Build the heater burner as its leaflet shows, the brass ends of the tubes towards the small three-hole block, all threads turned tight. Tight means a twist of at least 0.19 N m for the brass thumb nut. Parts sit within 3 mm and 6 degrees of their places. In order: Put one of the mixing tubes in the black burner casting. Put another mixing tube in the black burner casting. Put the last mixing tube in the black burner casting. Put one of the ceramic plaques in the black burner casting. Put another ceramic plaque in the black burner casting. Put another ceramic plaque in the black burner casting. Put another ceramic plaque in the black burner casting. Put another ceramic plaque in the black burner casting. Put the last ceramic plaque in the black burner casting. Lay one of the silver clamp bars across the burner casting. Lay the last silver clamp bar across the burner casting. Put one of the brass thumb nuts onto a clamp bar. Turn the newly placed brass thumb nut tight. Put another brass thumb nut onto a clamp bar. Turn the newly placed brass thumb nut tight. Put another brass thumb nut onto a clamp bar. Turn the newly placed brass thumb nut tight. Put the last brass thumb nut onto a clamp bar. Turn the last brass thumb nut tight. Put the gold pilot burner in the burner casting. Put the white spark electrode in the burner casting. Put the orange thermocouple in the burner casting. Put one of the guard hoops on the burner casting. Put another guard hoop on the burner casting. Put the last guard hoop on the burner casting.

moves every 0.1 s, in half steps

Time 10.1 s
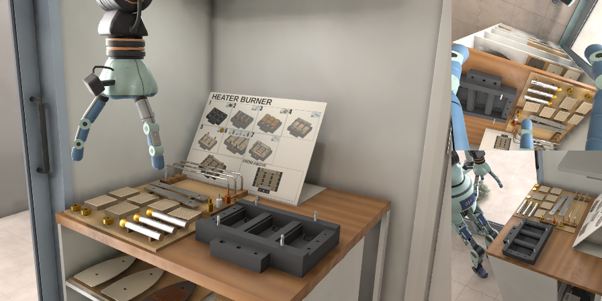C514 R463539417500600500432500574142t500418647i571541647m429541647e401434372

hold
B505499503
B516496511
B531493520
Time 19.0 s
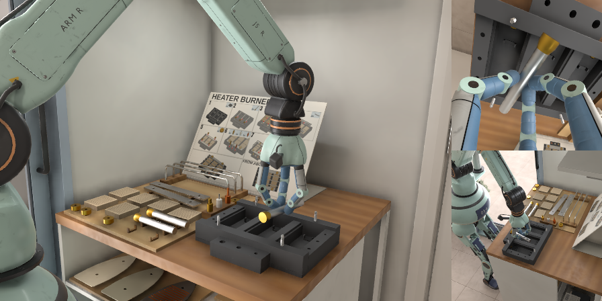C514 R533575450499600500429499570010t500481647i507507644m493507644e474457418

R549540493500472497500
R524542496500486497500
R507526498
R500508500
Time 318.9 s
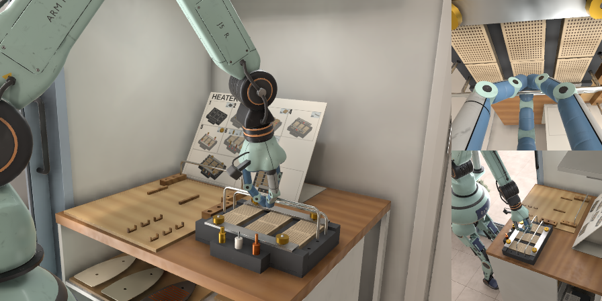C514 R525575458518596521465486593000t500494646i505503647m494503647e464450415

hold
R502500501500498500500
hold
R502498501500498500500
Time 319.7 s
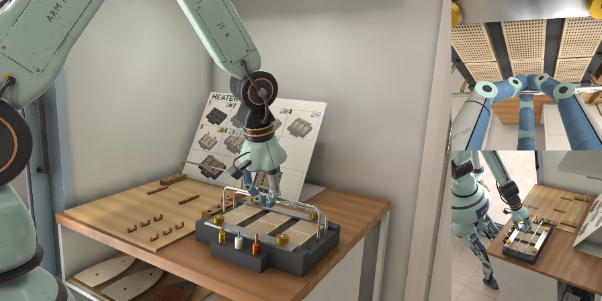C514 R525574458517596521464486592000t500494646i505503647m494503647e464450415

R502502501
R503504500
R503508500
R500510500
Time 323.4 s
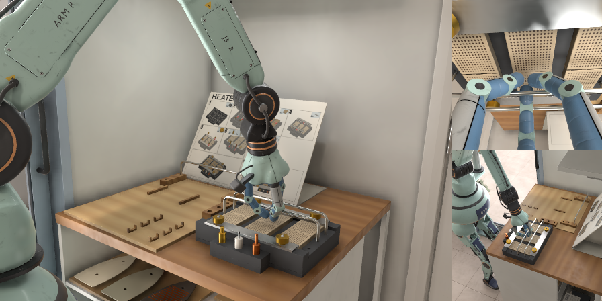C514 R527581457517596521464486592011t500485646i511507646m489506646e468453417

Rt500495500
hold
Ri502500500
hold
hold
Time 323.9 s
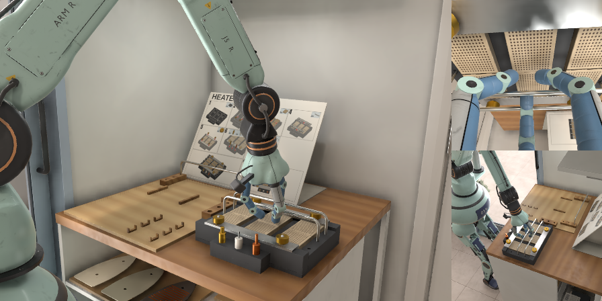C514 R527581457517596521464486592025t500480646i518510646m482510646e468453417

R498486496
R495468493
R494460495
R492462504
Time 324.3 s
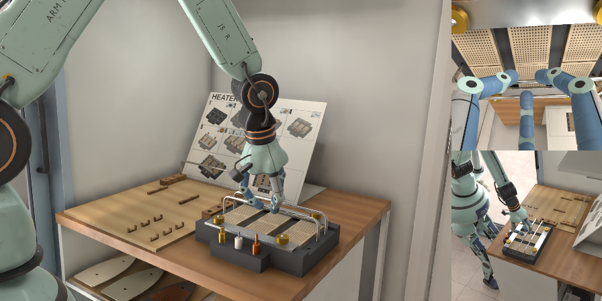C514 R526574456517596521464486592025t500480646i518510646m482510646e464450415

R484468533498500503500t500503498i496498498m504498498
R473476566496502505500t500502500i497499500m502499500
R467488586493502505500t500503499i496498498m504498498
R463494595493500505500t500506498i492496497m508496497
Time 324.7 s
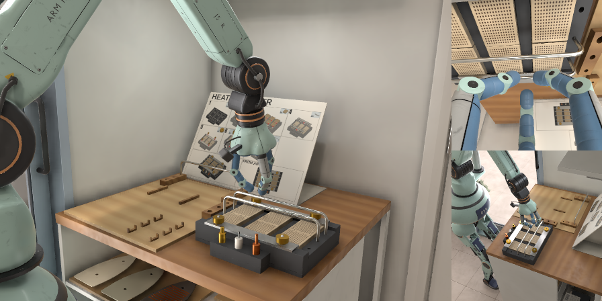C514 R519570471515597517465489593018t500483646i515508645m485509645e461449419

R460498599495500506500t500499501i501501501m499501501
R460500599495502506500t500501500i498499500m502499500
R462500600494502508500t500496502i504502503m496502503
R462498600494502508500t500499501
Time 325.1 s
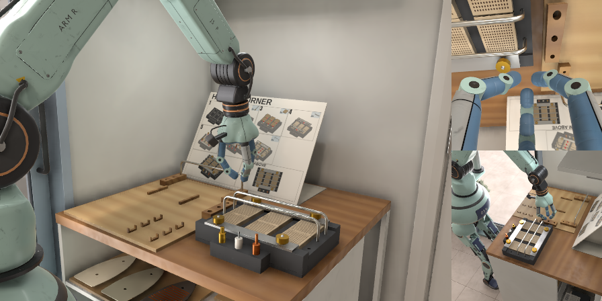C514 R511570492510599512467492594017t500483646i514508646m486508646e460455430

R460498601495502506500
R459500600495502506500
R460500599493500505500
R460500599493500505500
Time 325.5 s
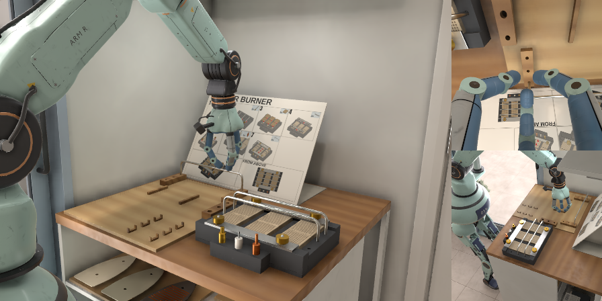C514 R502569514506600506468496595019t500482647i515509647m485509647e459465443

R460500599495502506500
R462500600495502506500
R464506594496502505500
R467512586496500505500
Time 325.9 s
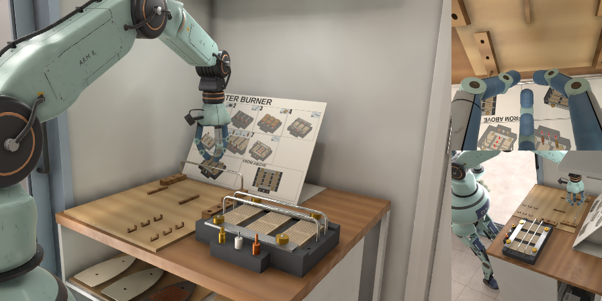C514 R494570535502600502470499595019t500482647i515509647m485509647e457480456

R473522566498500503500
R483528540499500502500
R494518518
R498506506502500501500
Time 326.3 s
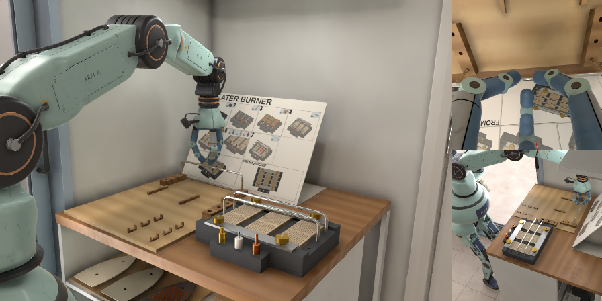C514 R491574543501600500470500595019t500482647i515509647m485509647e456495464

hold
hold
R502512501
R503524502
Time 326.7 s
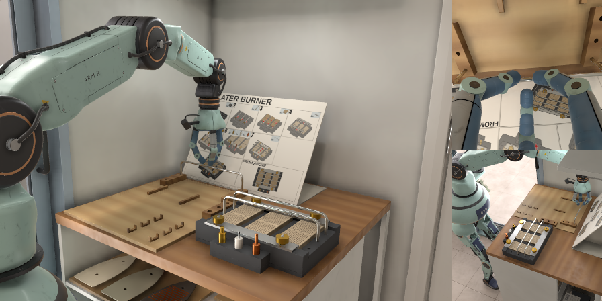C514 R491576543500600501470499595019t500482647i515509647m485509647e456495464

R502530501
R500528500
R500526500501500498500
R500524500
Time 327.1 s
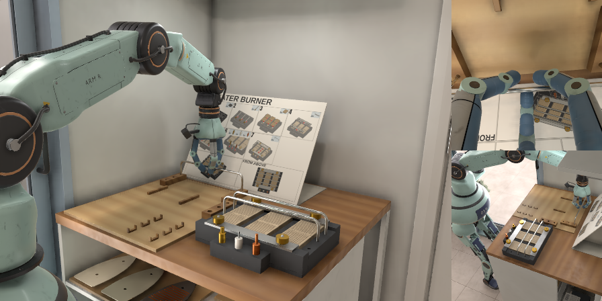C514 R491582543501600501470499595019t500482647i515509647m485509647e457498465

R499516502
hold
R500500500
Rt500505500i495497500m505497500
hold
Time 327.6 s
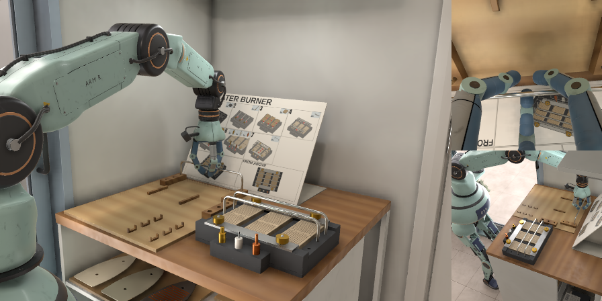C514 R491583543501600501470499595018t500483647i515508647m485509647e457498465

Rt500505500i495497500m505497500
Rt500505500i495497500m505497500
Rt500505500i495497500m505497500
Rt500505500i495497500m505497500
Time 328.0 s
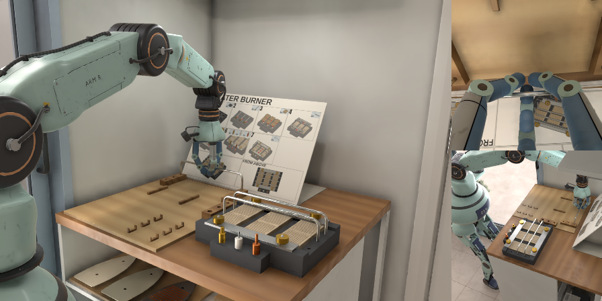C514 R491583543501600501470499595004t500490647i509505647m491505647e457498465

Rt500505500i495497499m505497499
Rt500502499i496498498m504498498
Rt500505497i493496496m507496496
Rt500505497i493496496
Rt500505498
R500498500
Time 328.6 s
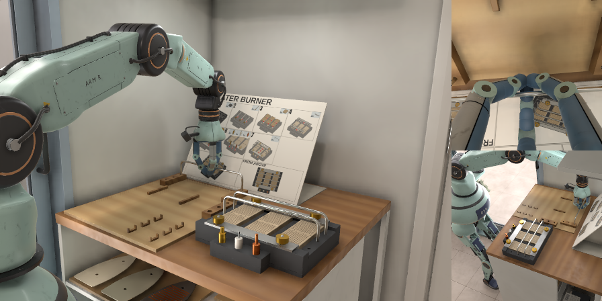C514 R491583543501600501470499595000t500492647i506504647m494504647e457498465

R500484500
R500468500
R500460500t500506497i492495495m508495495
R501456498t500509496i488493493m512493493
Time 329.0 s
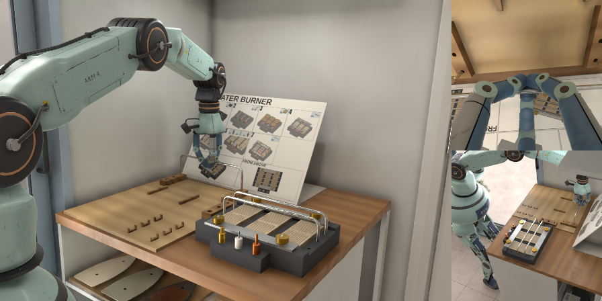C514 R491577543501600501470499595000t500493647i506503647m494504647e457496464

R505446484t500510495i486492492m514492492
R510438465t500511494i485492491m515491491
R517448440t500512494i484491490m516491490
R525464420500500500500
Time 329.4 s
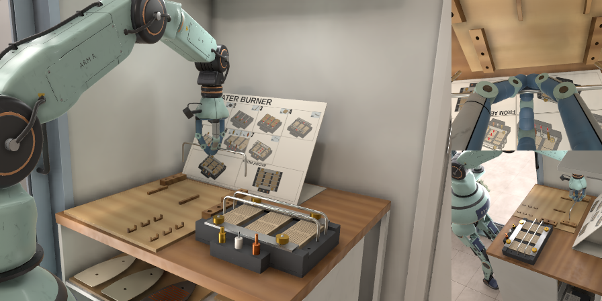C514 R494565533501600502470499595000t500494647i506503647m495503647e457483458

R529476408
R530484404500500500500
R530490401
R529492403
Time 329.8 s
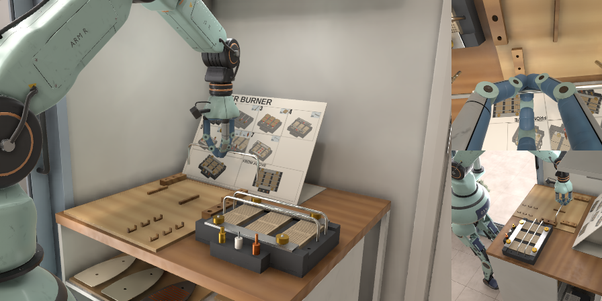C514 R500562512501600502470498595000t500494647i506503647m495503647e458466444

R529490403500500497500
R529490403
R530490401500500500500
R531492402
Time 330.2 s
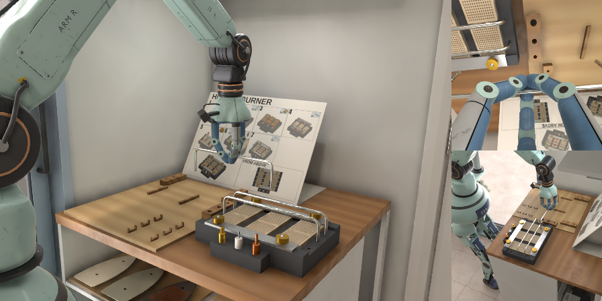C514 R506560491502600504470497595000t500494647i506503647m495503647e458455432

R530490401500500500500
R530490401
R529490403498500499500
R531494402
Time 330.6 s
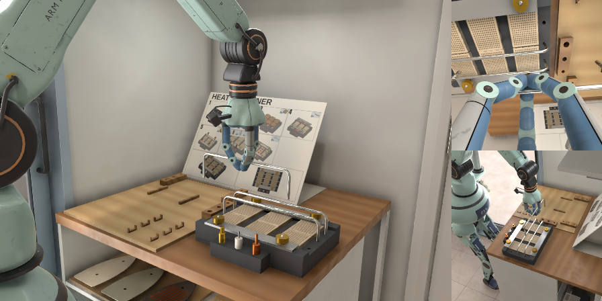C514 R513558469503600504470497595000t500494647i506503647m495503647e457448420

R530504404500500497500
R527516411
R521538432
R516556451
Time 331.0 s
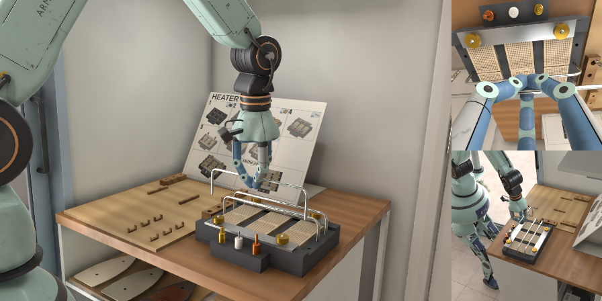C514 R518564452503600505470497595000t500494647i506503647m495503647e458446413

R510560472
R503548490
R500528497
R500508500
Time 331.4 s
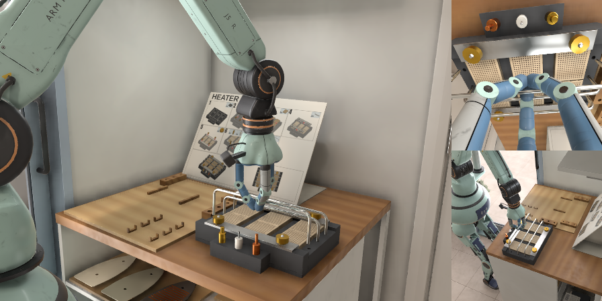C514 R519573450503600504470497595000t500494647i506503647m495503647e463449415

hold
hold
R500504503500498500500
R500508503500496500500
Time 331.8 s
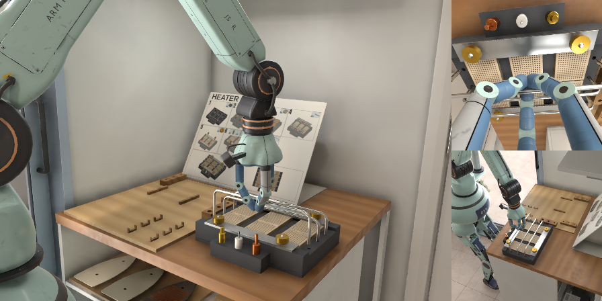C514 R519574450503600504469497595000t500494647i506503647m495503647e464450415

hold
R500502500
hold
hold
hold
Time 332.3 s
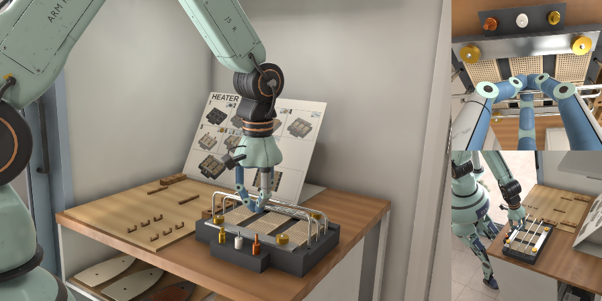C514 R519574450503600504468497595000t500494647i506503647m495503647e464450416

R500502500
R502506501500498500500
R502510501
R500510500
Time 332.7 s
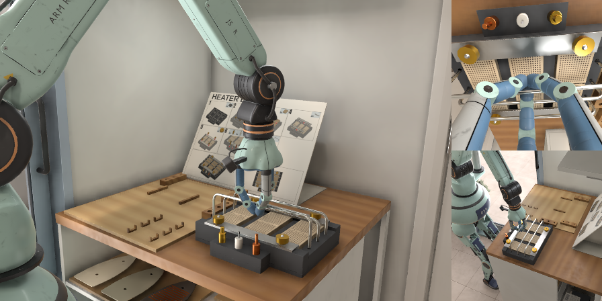C514 R519576450503600504467497594000t500494647i506503647m495503647e465451416

R500510500
R500510500
hold
hold
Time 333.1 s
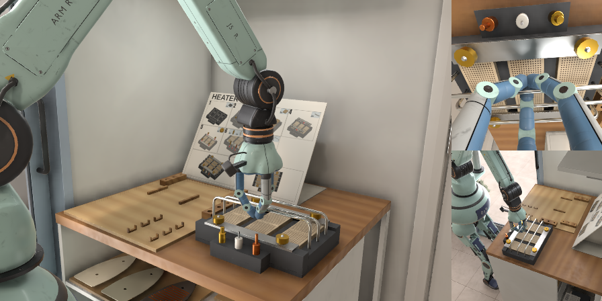C514 R519577450503600504467497594000t500494647i506503647m495503647e466452417

hold
R498506499
R498512499
R501516498
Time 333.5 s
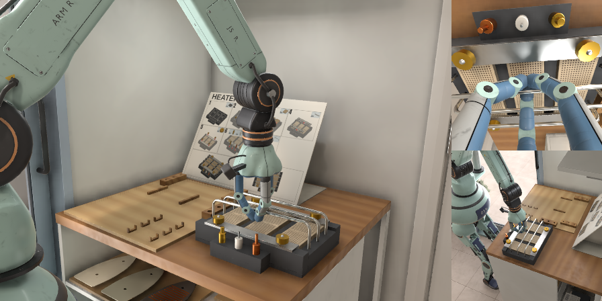C514 R519579450503600504467497594000t500494647i506503647m495503647e466452417

R501514498t500509495i488493492m512493492
Rt500503498i495497497m504497497
R498502499t500494500i504502500m495503500
Rt500486499i512507499m488507499
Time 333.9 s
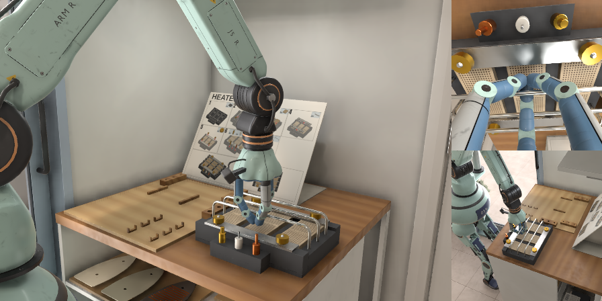C514 R519581450503600504467497594002t500491647i508504647m492504647e467453418

hold
Rt500491500
hold
hold
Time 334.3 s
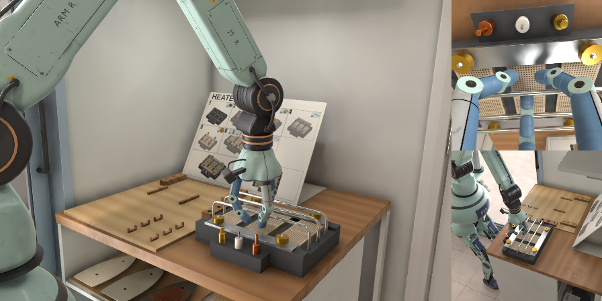C514 R519581450503600504467497594025t500479647i518510646m483510646e467453418

hold
hold
R502480501
R502460501
R500448500
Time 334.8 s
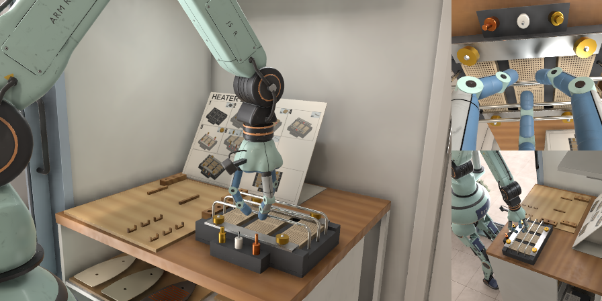C514 R519575450504600504467497594025t500479647i518510646m482510646e465451416

R498444499t500494500i505503500m494503500
R497436495t500488500i510506500m489506500
R493432492498500503500i510506500
R488428486496500505500
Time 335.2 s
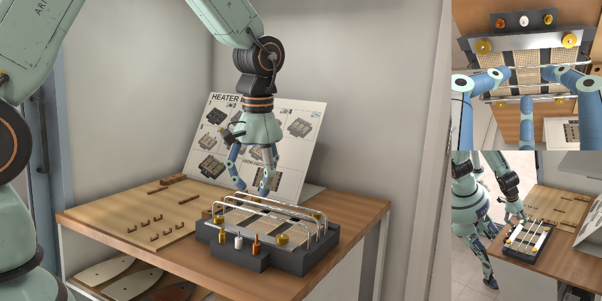C514 R518561449503600503467498594046t500468647i527515646m473515646e458445412

R486430482496500505500
R486440482495500503500
R488456486495500503500
R493476492
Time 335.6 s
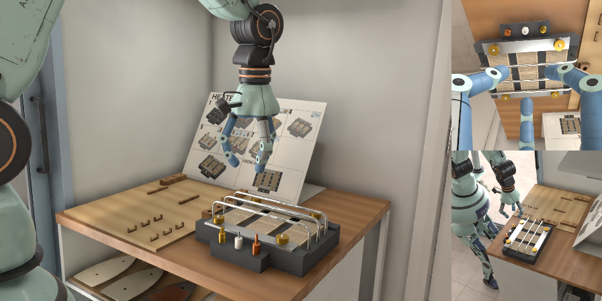C514 R515549445500600501467500595050t500467647i529517647m471516646e451441407

R498492499
hold
hold
hold
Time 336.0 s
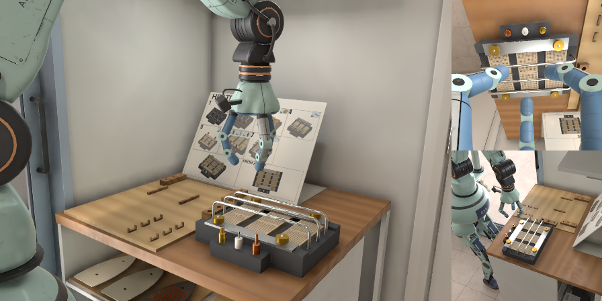C514 R515549445500600500467500595050t500467647i529517647m471516646e451441407

hold
hold
hold
hold
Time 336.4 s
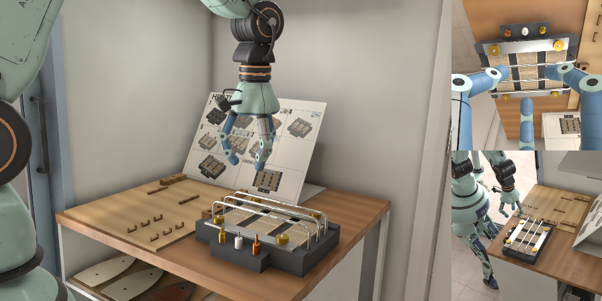C514 R515549445500600500467500594050t500467647i529517647m471516646e451441407

hold
hold
hold
hold
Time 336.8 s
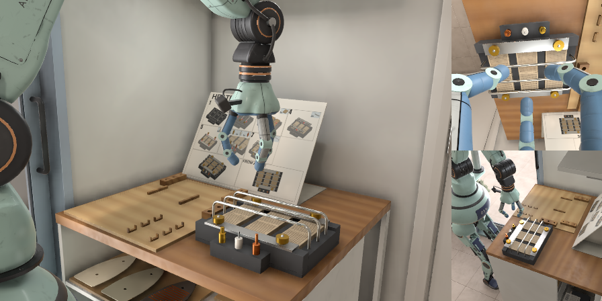C514 R515549445500600500467500594050t500467647i529517647m471516646e451441407

done
